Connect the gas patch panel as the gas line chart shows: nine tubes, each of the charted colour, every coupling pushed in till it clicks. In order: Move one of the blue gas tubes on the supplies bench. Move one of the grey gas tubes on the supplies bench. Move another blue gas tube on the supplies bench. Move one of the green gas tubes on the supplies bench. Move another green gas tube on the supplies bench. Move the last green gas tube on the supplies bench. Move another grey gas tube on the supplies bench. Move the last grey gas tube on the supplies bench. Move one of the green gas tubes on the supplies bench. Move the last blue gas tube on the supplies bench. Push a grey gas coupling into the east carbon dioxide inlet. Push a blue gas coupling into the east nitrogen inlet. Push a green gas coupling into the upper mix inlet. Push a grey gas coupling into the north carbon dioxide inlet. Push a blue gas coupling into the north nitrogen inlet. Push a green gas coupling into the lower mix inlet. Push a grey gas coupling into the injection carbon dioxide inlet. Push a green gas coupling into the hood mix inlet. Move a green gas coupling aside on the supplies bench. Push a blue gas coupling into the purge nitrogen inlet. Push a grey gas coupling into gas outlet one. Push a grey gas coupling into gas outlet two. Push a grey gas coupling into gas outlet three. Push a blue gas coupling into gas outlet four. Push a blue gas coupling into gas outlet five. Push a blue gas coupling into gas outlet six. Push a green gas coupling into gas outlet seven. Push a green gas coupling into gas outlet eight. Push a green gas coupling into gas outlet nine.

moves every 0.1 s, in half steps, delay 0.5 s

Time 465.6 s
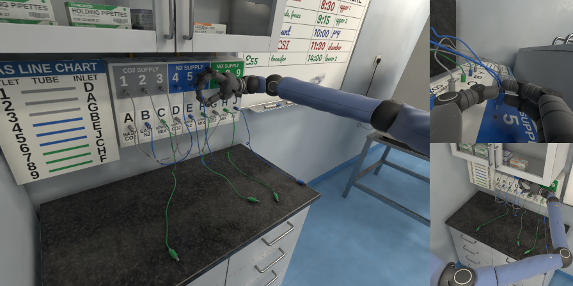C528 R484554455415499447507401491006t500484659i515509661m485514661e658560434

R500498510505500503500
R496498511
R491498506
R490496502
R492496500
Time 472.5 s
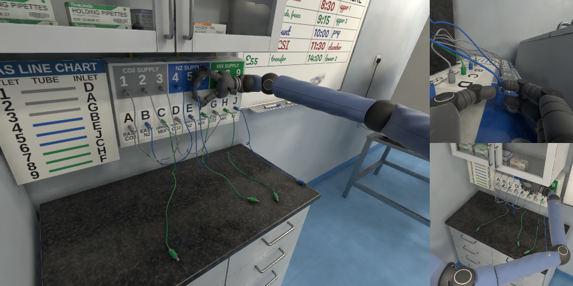C528 R480554459413499451504400494010t500479659i515510660m485513661e654561435

hold
Rt500518489m500481490
hold
hold
R496498501
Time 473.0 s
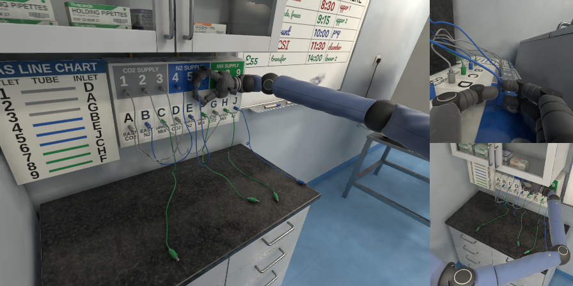C528 R480554459413499451504400494005t500483658i515508659m485512661e654561435

R493498506
R491498508
R490498510
R490498512
R489498515
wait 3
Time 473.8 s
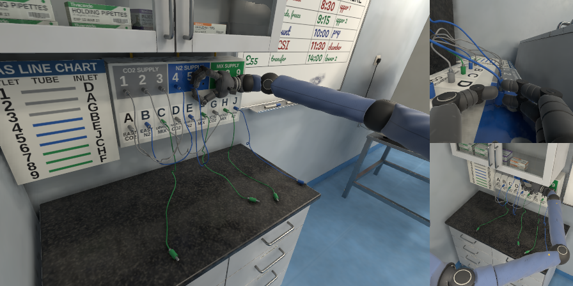C528 R480554460413499451504400494005t500483658i515508660m485512661e653561435

hold
R494498509
R495498507
R494498509
R490498512
R488498513
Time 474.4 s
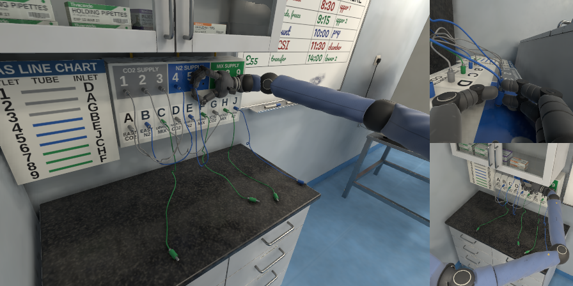C528 R479554460413499451504400494005t500483658i515508660m485512661e652561435

R490498510
R488498511
hold
hold
R493496506t500517490i500488493m500484491
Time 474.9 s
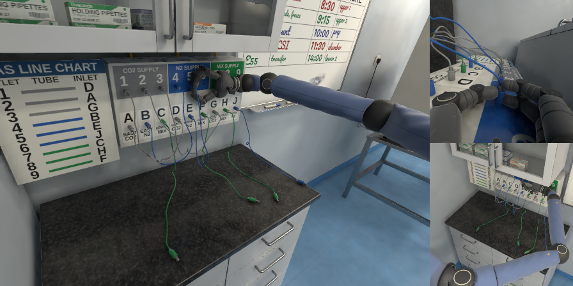C528 R479554461413499451504400494005t500483658i515508659m485512661e652561435

R496496501t500508495i500498497m500494495
R498496500t500498500i500509500m500505498e502492500
R498496498t500494501i500513501m500509499e496494503
R500494498t500493502i500513502m500508500
R505492495t500494501m500507501
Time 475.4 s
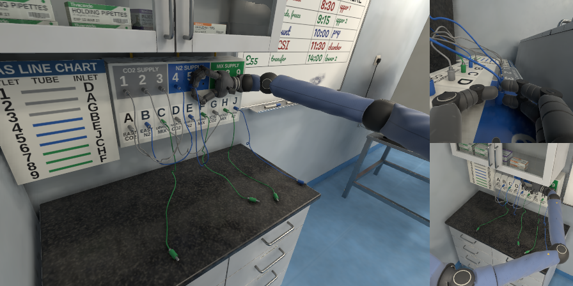C528 R479554461413499451504400494005t500483658i515508659m485512661e651561435

R518490498t500498500i500502500m500506501
R529492500
R542498495t500501500m500501500
R556502484m500498500
R570504465
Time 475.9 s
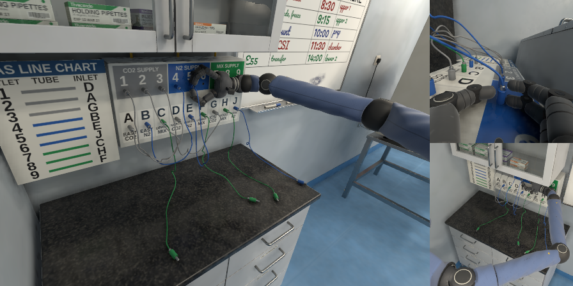C528 R479555462413499451504400494023t500477659i515522660m485521660e652560435

R581510445504498501500m500498500
R586526431523498503500e599492484
R586544429544496507500
R579556437568492513500
R570568451582486514500
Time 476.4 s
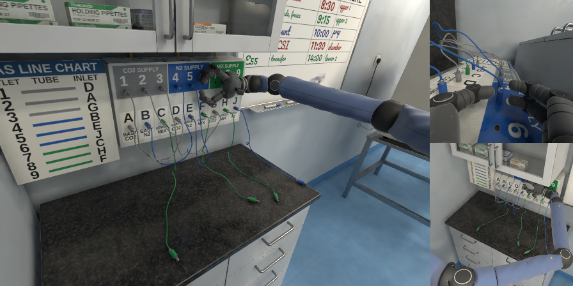C528 R491555459413499451504400494024t500477659i515522660m485523660e666561434

R564572462586480513500
R561574471584476511500
R561570477582472512500e525450491
R561568479580470510500e520448490
R562568483577466507500
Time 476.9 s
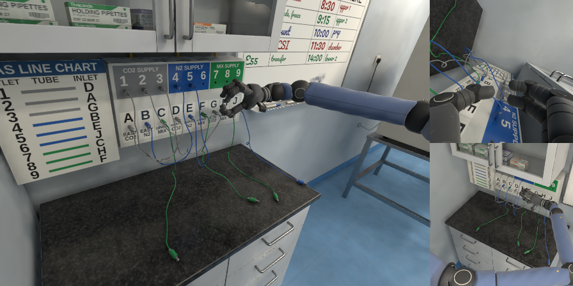C528 R513568444414513450514413452023t500477659i515522660m485522660e690555429

R563570487575462505500
R566566493572458504500
R571566496572454502500
R573564499570450502500
R576564503567448500500e491450496
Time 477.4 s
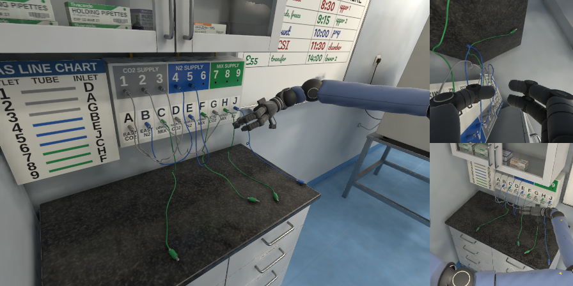C528 R529588439423539450540467414023t500477659i515522660m485522660e699543426

R579562506565446497500
R582558512560442496500
R585556515558438492500
R590554520555434491500
R593550524555432489500e483454497
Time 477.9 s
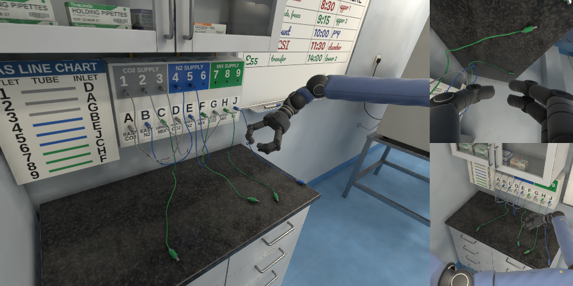C528 R549607439439565454573521435023t500477659i515522660m485522660e701533424

R598544529552428487500e483458497
R600538530548426484500e488488502
R603532534543424481500e493510506
R604530540540422477500
R598520539534424477500
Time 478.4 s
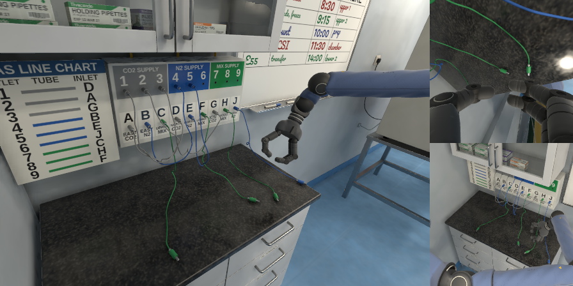C528 R572623445463586466592539499023t500477659i515522660m485522660e700523422

R587512535528432478500
R569506527520446479500
R549500521515460483500
R527498511510476488500e486488503
R509496504e490490502
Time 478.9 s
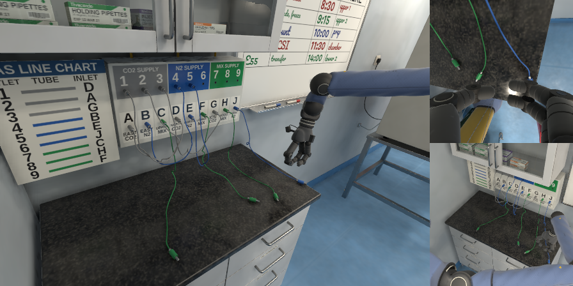C528 R599632456492599485571516568023t500477659i515522660m485522660e701522422

R500496500
hold
hold
R500510498
R500530498
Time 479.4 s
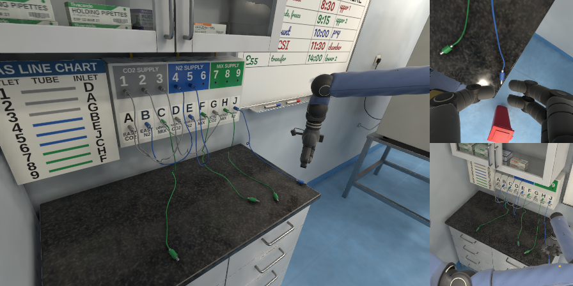C528 R611634461506600496547500588023t500477659i515522660m485522660e701519421

R498554498
R498570498
R499576496e486526511
R502574498e490532510
R502562498e500542508
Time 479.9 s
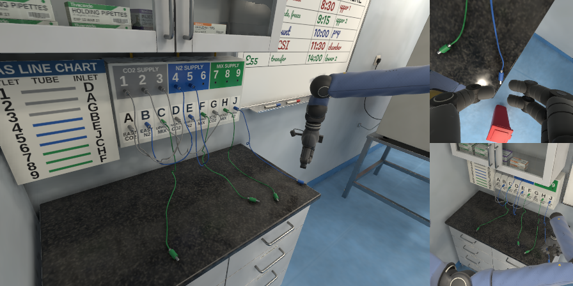C528 R611637462507600497547500588023t500477659i515522660m485522660e700520422

R502546498e502542508
R501530496
R499518496
hold
hold
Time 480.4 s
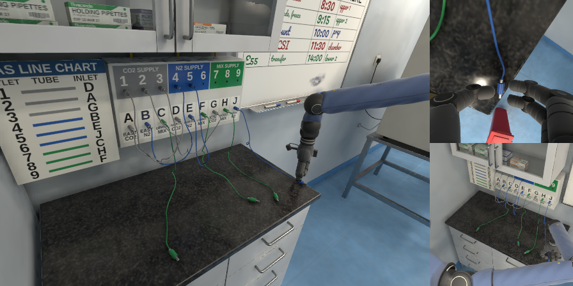C528 R610656462507600496547500588023t500477659i515522660m485522660e696527425

R500498498
hold
Ri500500501
R501498496500502500500
R501498496500504500500t500501500i500499501m500498500
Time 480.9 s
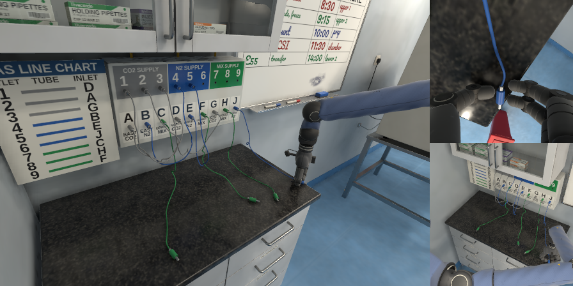C528 R611661462506600497547500588023t500477659i515522660m485522660e696531425

Rt500505500i500496501m500495500
hold
Rt500504500i500495501m500495500
Rt500503500i500495500m500495500
Rt500503500i500495500m500495500
Rt500499500i500495501m500500499
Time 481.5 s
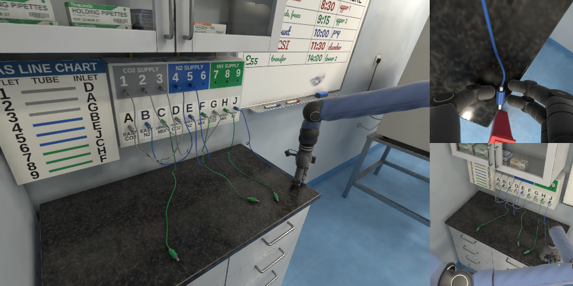C528 R611661462506600497549500587020t500478659i515520660m485520660e697531425

Ri500495500m500501499
Ri500495500
Rt500502499i500499500m500499500
Rt500509495i500495497m500493497
Rt500516491i500489494m500487494
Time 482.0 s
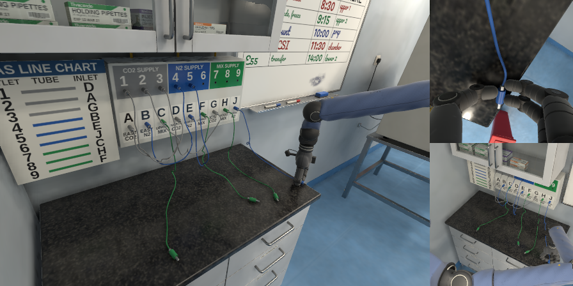C528 R611661462506600497549500587010t500482659i515514660m485515661e697531425

Rt500519488i500486491m500485492
R500496498t500518489i500485492m500485492
R500490498
R499480496t500515491i500487493m500487493
R499468496t500512494i500489495m500489495
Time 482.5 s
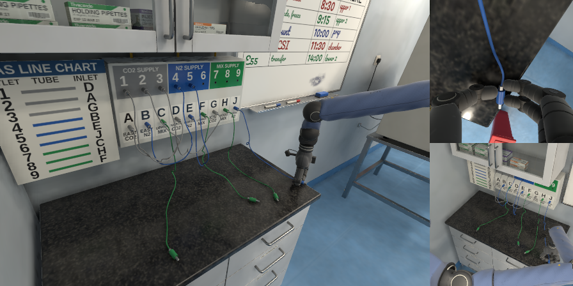C528 R611661462506600497549500587007t500483658i515512659m485514659e697531425

R499450496
R499432496
R488414492497510505500t500513492m500488494e509480492
R472402483493524507500t500515491i500487493m500487493e509478492
R443414471484546513500t500517490i500485492m500485492e503484495
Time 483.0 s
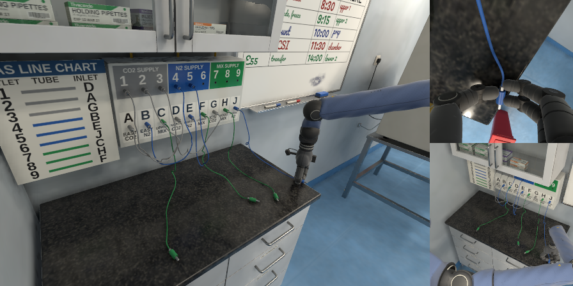C528 R611658462506600497549500587006t500484658i515511660m485514659e698530425

R416440458475568519500t500518489i500484491m500484492e500500500
R399458455468578523500
R397460456462580522500
R397456458457580519500m500484491
R400450459452578516500
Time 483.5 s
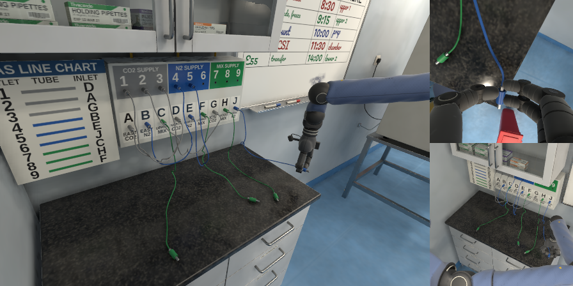C528 R605637459499600492563507577006t500485658i515511660m485514660e701525422

R401446463450576514500e507528503
R405444466448572513500e508528500
R410442471445568509500
R418442476442564506500
R421438482440560504500
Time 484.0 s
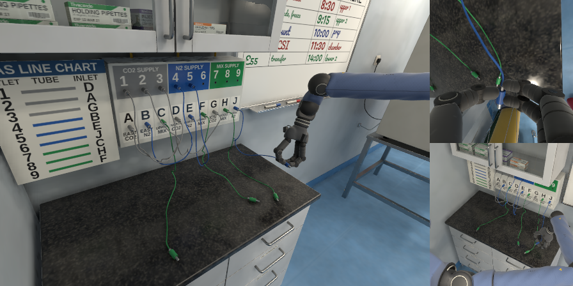C528 R578626447471591470593534511005t500485658i515511660m485514660e701530423

R423436485438556505500
R428434486435554503500
R433432491434550499500
R438432494432544498500
R438432498430542496500e499536504
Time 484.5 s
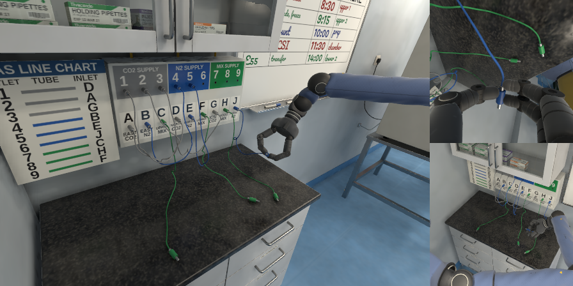C528 R555611440445571456578524442005t500485658i515511660m485514660e702537424

R439430500427540495500e497538505
R442426504423536493500e491542504
R446426507421530494500
R447426511421526492500
R448424515418524490500
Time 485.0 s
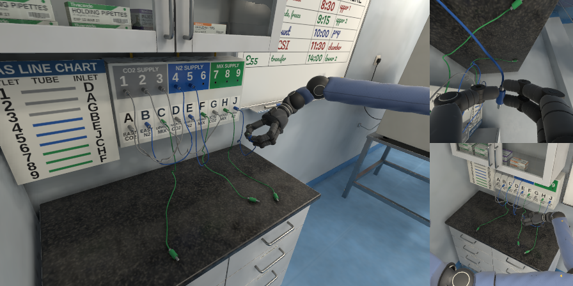C528 R537594438427546449545477414005t500485658i515511660m485514660e701545425

R445422521414520489500
R441418532412514488500
R432422549424508489500e427550521
R422436567452504494500e405528526
R422454575475504499500e399510527
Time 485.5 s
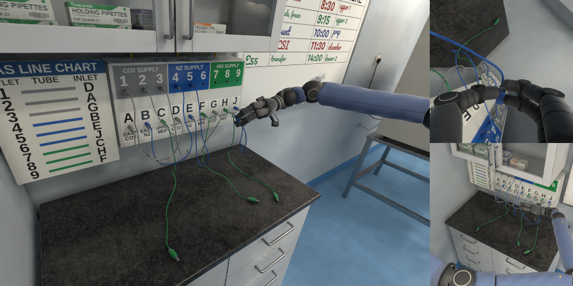C528 R522574440417520447518421442005t500485658i515511660m485514660e697555427

R434470569
R452482555
R467490539
R480496522i500485492m500485492
Rt500516491i500487493m500486493
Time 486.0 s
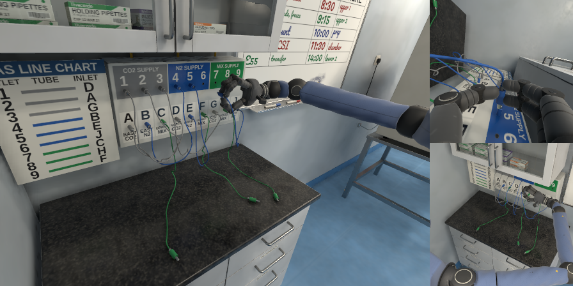C528 R504557454415500447506401490005t500485658i515511660m485514660e677562432

Rt500513493i500489494m500488494
hold
Ri500488494
hold
hold
